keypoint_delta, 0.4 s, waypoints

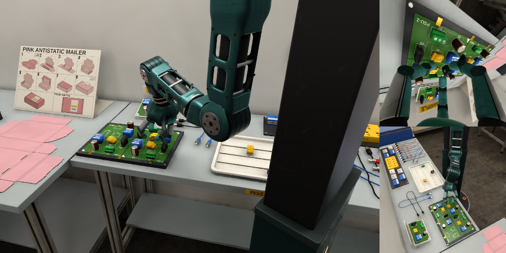R -132 452 768, -40 86 32, -84 -48 25, 33, tips 0 -25 152, 22 13 152, -21 12 153. Base. Camera 534, 0 49 87, 100 1 0

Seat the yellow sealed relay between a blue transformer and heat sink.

R502504506474495490517482547t500500500i500500500m500500500 B500500500
